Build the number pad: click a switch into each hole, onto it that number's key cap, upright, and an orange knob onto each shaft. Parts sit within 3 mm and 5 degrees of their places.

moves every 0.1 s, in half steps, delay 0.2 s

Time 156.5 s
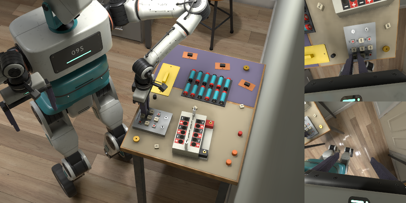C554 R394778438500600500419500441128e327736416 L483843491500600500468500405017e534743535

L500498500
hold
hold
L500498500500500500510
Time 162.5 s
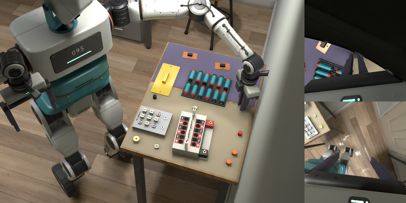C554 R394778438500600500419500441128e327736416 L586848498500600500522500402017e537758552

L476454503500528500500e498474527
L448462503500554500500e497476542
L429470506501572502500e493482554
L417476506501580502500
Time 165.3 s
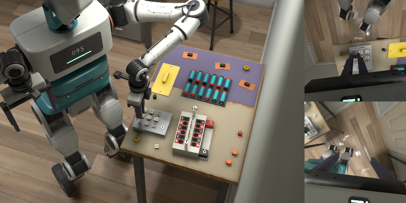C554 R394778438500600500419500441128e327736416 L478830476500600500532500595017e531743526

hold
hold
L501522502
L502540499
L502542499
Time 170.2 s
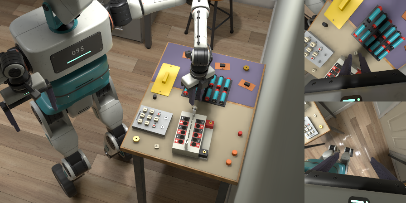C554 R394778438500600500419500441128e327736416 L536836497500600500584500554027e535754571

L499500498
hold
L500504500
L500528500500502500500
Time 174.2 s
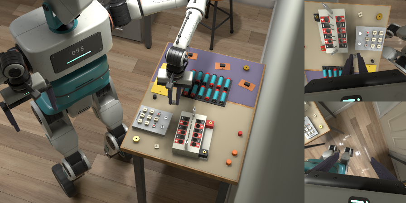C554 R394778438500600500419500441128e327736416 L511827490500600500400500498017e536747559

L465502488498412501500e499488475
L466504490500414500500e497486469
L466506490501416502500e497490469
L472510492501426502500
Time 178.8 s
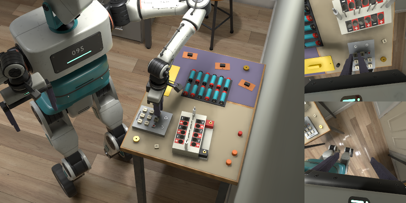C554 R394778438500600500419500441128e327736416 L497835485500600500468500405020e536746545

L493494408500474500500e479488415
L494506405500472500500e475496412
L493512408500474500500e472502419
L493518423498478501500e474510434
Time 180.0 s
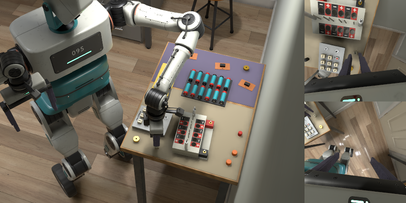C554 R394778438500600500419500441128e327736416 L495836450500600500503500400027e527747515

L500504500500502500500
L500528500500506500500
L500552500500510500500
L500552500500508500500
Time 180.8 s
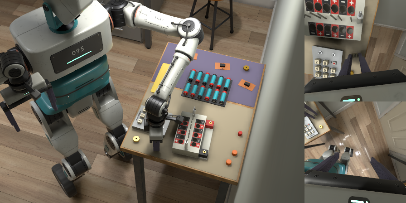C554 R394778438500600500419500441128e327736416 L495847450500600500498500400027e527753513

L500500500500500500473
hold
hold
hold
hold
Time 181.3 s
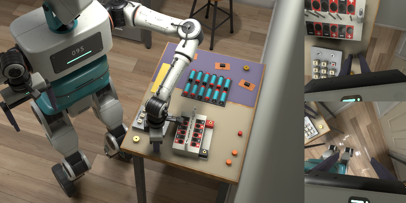C554 R394778438500600500419500441128e327736416 L495848450500600500498500400027e527753513

hold
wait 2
L500480500e499482503
L500460500500506500500
L499462503500530500500
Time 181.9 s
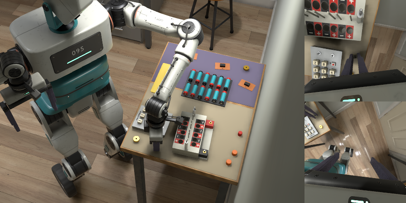C554 R394778438500600500419500441128e327736416 L495847450500600500498500400017e527752513

L499474505500556500500
L496480509500574500500
L497480514500582500500e505490511
L496482516500584500500e506490513
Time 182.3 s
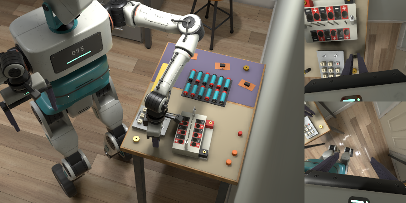C554 R394778438500600500419500441128e327736416 L494840451500600500469500405017e528749515

L496482516502584499500e506494513
L494484518502586499500e506496513
L494484518500586500500e507496515
L495484519500586500500e508496516
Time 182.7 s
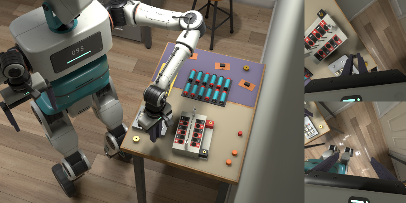C554 R394778438500600500419500441128e327736416 L494836455500600500418500443017e529748518

L496486521502584499500e507496515
L495486522502584499500e507498515
L494486520501586502500e506494517
L495488522501586502500
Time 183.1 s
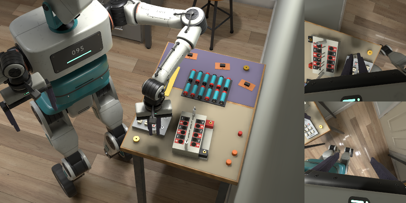C554 R394778438500600500419500441128e327736416 L492832459501600500400501504017e530747522

L495490522500586500500
L495490522500586500500
L493492523500586500500
L493494523502586499500e506498513
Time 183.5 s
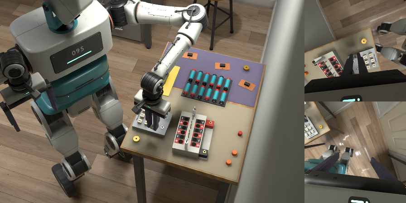C554 R394778438500600500419500441128e327736416 L491830464500600500424500565017e532747526

L494496525502584499500e504492514
L493498523500584500500
L493502523500584500500
L495504519500572500500
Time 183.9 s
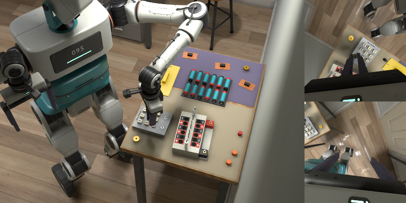C554 R394778438500600500419500441128e327736416 L490828469500600500479500598017e533747529

L497508514501556502500
L498508508501536502500
L499504503500518500500
L500500500499508498500
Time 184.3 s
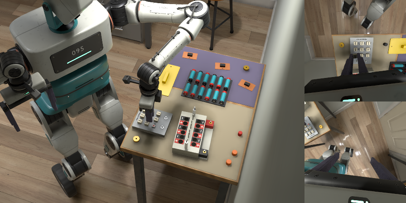C554 R394778438500600500419500441128e327736416 L489829473500600500528500596017e534749531

hold
L500500500500500500500
hold
L502504499
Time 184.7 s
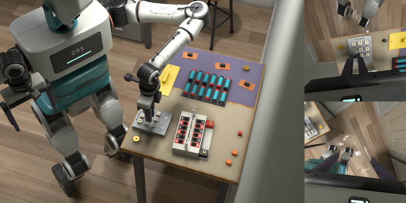C554 R394778438500600500419500441128e327736416 L488830473500600500533500594017e534749531

L515522493e501502502
L526538489e503514501
L521538492e503518501
L508532498
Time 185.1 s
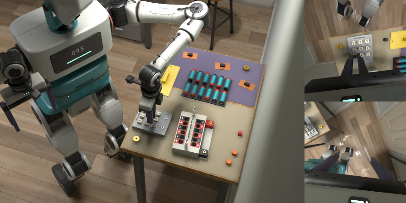C554 R394778438500600500419500441128e327736416 L491834472500600500533500594017e534750531

L500524500
L500518500
L500518500
L500518500
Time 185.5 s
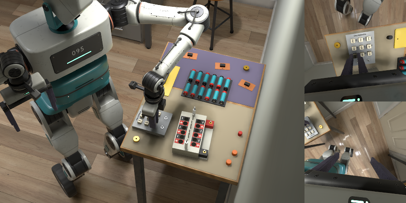C554 R394778438500600500419500441128e327736416 L492840472500600500533500594017e534753531

L500522500
L500528500
L501530502
hold
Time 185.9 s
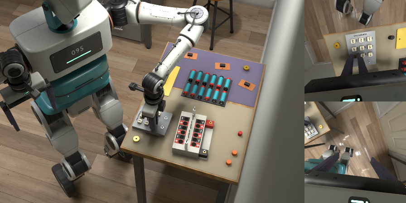C554 R394778438500600500420500441128e327736416 L492841471501600500533500594017e534754530

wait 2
L500518500
L500508500
L500502500
L500498500
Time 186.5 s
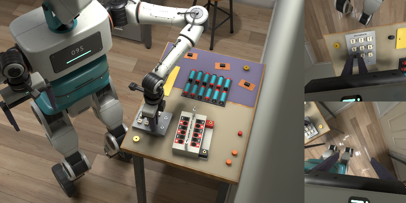C554 R394778438500600500419500441128e327736416 L492841471500600500533500594017e534754530

hold
hold
L500498500500502500510
L500498500500502500503
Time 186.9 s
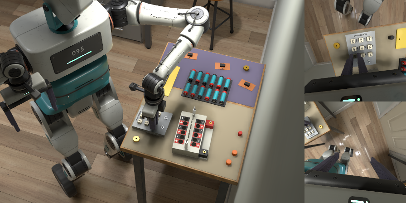C554 R394778438500600500419500441128e327736416 L492841471500600500533500594017e534754531

hold
hold
hold
hold
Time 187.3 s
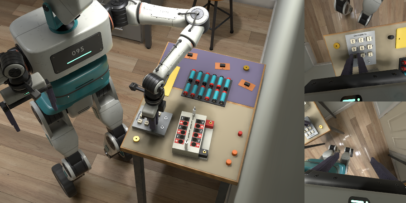C554 R394778438500600500419500441128e327736416 L492841471500600500534500594020e534754531

hold
L500478500
L503456498500494500500
L516442492499472503500e499468514
L534438482500448504509
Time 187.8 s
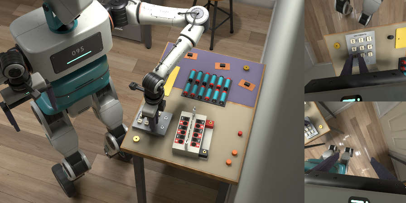C554 R394778438500600500419500441128e327736416 L492837471500600500533500594020e534752531

L552440471501434506500
L568446461501426506500
L578454455499422505500
L582462455499422505500e498488501
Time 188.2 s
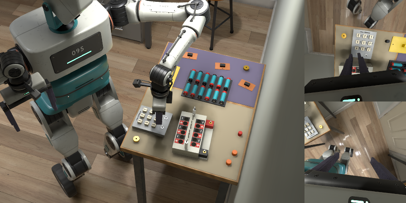C554 R394778438500600500419500441128e327736416 L501824466496600500493500600020e534747535

L586470453497422507500e497488495
L588476452496422505500e495490489
L589484451495422503500
L593492449494420501500
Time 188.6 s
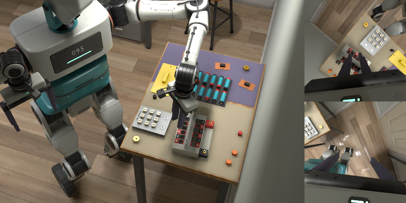C554 R394778438500600500419500441128e327736416 L520816456492600495437499578029e534745534

L593502449494420501500
L590512448493420500500
L588526449493420500500e488512461
L586538453492420498500e487518452
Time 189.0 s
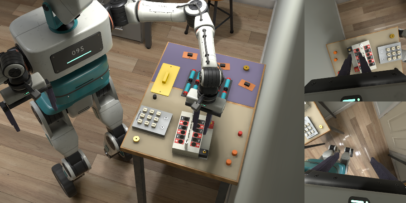C554 R394778438500600500419500441128e327736416 L540815445495599487404499527029e532747527

L578556455493420497500e482526450
L566570462493422497500
L547568474494434494500
L530560484495448496500
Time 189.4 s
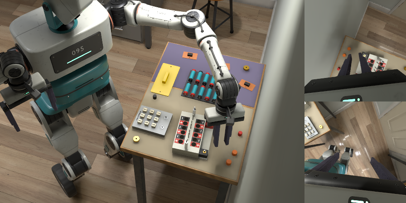C554 R394778438500600500419500441128e327736416 L558825435505598483406499466029e528752516

L516540488496466498500
L509524495498482497500
hold
hold
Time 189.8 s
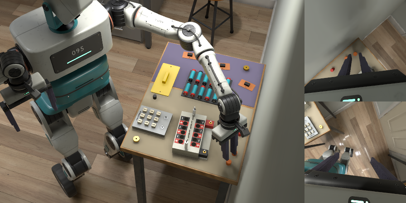C554 R394778438500600500419500441128e327736416 L564835432513598483423499436029e526757511

L500500500
hold
L499504498
L497524499
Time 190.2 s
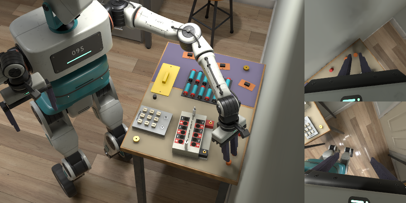C554 R394778438500600500419500441128e327736416 L564836432514598483424500435029e526758512

L500542500
L500546500
L500538500
L500522500
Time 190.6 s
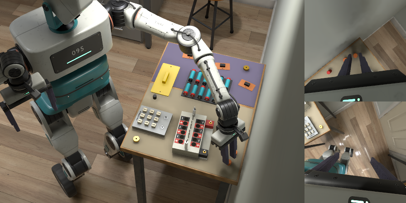C554 R394778438500600500419500441128e327736416 L564844432514598483424500435029e526762511

L500510500
hold
hold
L499500498500500500471
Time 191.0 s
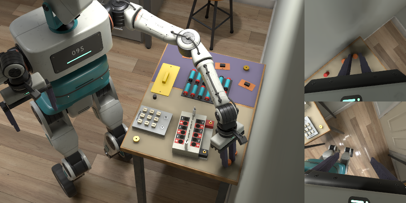C554 R394778438500600500419500441128e327736416 L564847432514598483424500435029e526764510

hold
hold
hold
hold
hold
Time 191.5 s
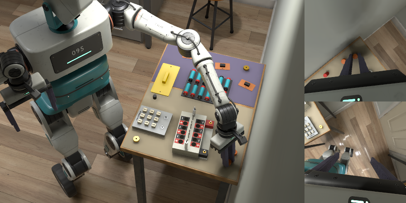C554 R394778438500600500419500441128e327736416 L564847432514598483424500435019e526764510

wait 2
L501480502
Re500500500 L499456503e504468507
L491434508
L480424517
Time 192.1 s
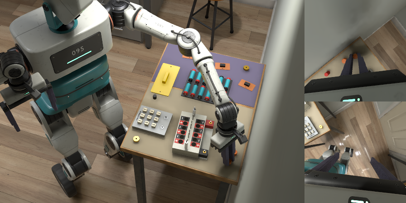C554 R394778438500600500419500441128e327736416 L564842432514598483424500435018e526760511

L461422533
L445428548501498502500
L432440558501486502500e518446569
L426452563502474503500e510450559
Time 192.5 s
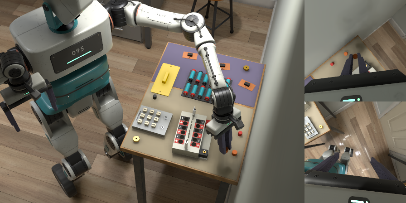C554 R394778438500600500419500441128e327736416 L556826439515597483424500435018e531749523

L421464566502468503500e506460552
L419474568504466502500e504470545
L419484570504464502500e502476538
L417492571502464503500e500480535
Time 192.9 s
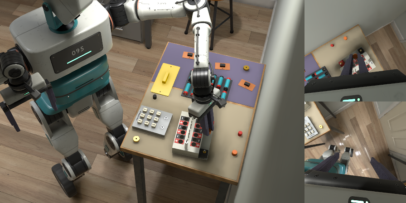C554 R394778438500600500419500441128e327736416 L539817453518598487440500420018e533739536

L417502571502466503500e500484531
L417512571502468503500
L418526569501478502500
L423536563
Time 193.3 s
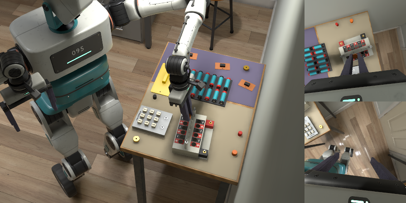C554 R394778438500600500419500441128e327736416 L521817468519598492463500407018e533736543

L439542551
L456544536e502508496
L473536521
L486524511501500502500
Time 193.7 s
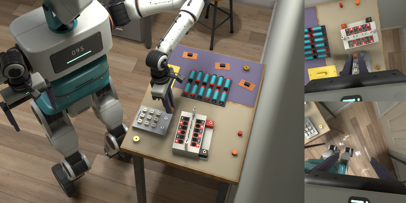C554 R394778438500600500419500441128e327736416 L507825480520598493466500406018e534738544

L492514507
L498508504
L498504501
L498504501
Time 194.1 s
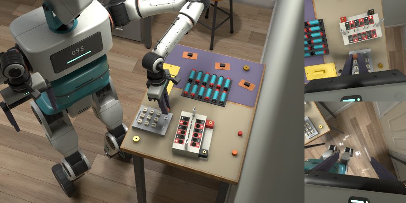C554 R394778438500600500419500441128e327736416 L505829481519598493466500406018e534739544

hold
L500500500
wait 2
L500514500
L499528498
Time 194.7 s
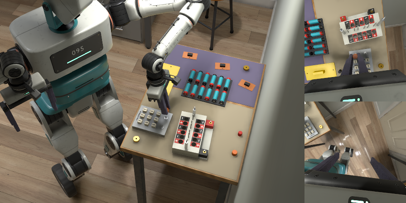C554 R394778438500600500419500441128e327736416 L505829481519598493466500406018e534739544

L499532498
L500528500
L500522500
L500516500
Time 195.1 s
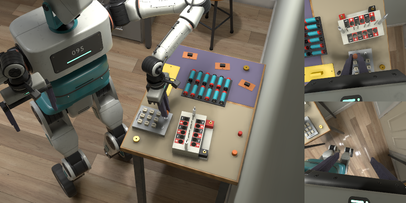C554 R394778438500600500419500441128e327736416 L505835481519598493466500406018e535742541

L500512500
L500510500
hold
hold
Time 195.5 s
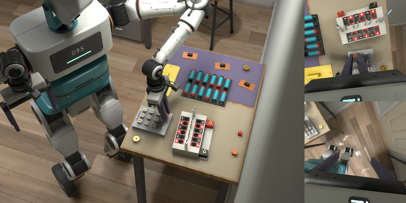C554 R394778438500600500419500441128e327736416 L505838481519598493466500406018e535744541

hold
L500512500
L500522500
L500524500e498506489
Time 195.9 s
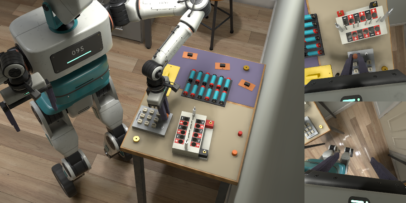C554 R394778438500600500419500441128e327736416 L505839481519598493466500406018e535744540

L500530500
hold
hold
L500522500
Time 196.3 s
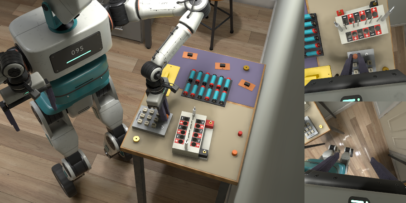C554 R394778438500600500419500441128e327736416 L505841481521598493466500406019e535745539

hold
L500520500
L500514500
L500508500
L500502500
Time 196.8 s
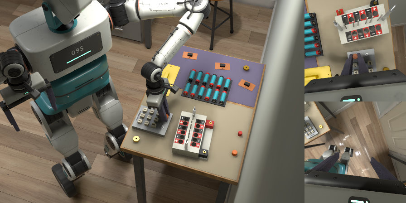C554 R394778438500600500419500441128e327736416 L505841481520598493466500406019e535745539

L500498500
hold
hold
L500498500500500500510
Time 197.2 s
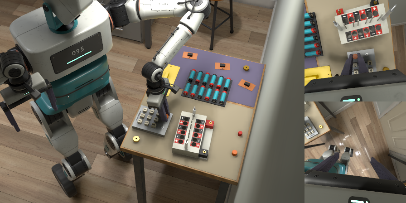C554 R394778438500600500419500441128e327736416 L505841481519598493466500406018e535745540

L500498500500500500505
hold
hold
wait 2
L500500500
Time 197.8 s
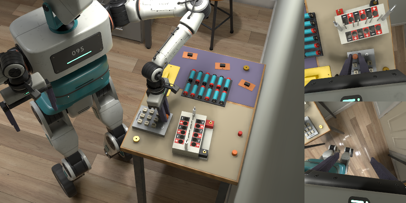C554 R394778438500600500419500441128e327736416 L505841481519598493466500406023e535745540

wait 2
L500478500
L502456499
L507440496
L518430491500500500506e493464523
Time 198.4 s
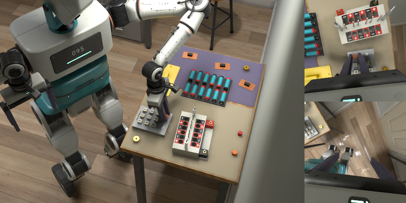C554 R394778438500600500419500441128e327736416 L505838481519598493466500406023e535743541

L537428480e493466523
L556434469
L569448460
L579460457502500499500
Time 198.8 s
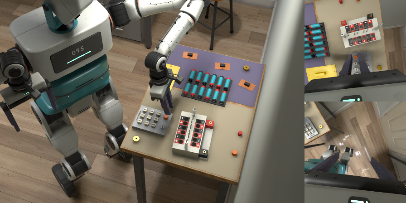C554 R394778438500600500419500441128e327736416 L511823478519598493466499406023e534736547

L584474454
L587486450
L587498450e499504471
L587504450e497506464
